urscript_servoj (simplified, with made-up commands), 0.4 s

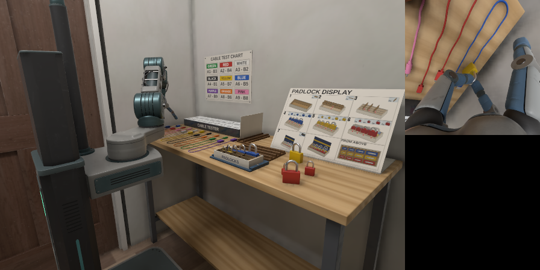R joints -28 -24 43 69 -11 51 -14, 507 546 883, 7 29 -96, 23 93 30, 0, tips 0 -10 156, 111 0 148, 0 9 156, -111 0 148. Torso joints 530. Base. Camera -239 -817 1146, 61 75 -24, 77 -64 -4
servoj([-0.4946, -0.4199, 0.7537, 1.2087, -0.1973, 0.8939, -0.2377])
rq_move(255)
set_thumb([0.000, -0.010, 0.156])
set_index([0.111, 0.000, 0.148])
set_middle([0.000, 0.009, 0.156])
set_ring([-0.111, 0.000, 0.148])
set_torso([0.530])
set_base([0.000, 0.000, 0.0000])

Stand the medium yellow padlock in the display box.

servoj([-0.4632, -0.4541, 0.6431, 1.3183, -0.1620, 0.8894, -0.1909])
set_thumb([0.000, -0.002, 0.152])
set_index([0.101, 0.000, 0.154])
set_middle([0.000, -0.003, 0.149])
set_ring([-0.101, 0.000, 0.154])
